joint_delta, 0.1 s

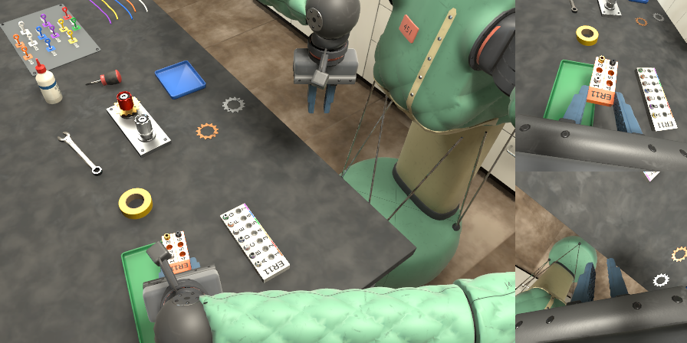R joints 105 18 -82 118 -72 94 -141, 524 120 1040, 0 0 -100, 88 -47 0, 20. L joints 99 49 -101 77 145 -75 98, 892 278 953, -15 -75 -65, -98 19 0, 39. Torso joints 519. Camera 948 667 1672, -29 -56 -78, -89 46 0

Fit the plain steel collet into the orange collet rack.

R500500500500501500500500 L471476522438490499492462
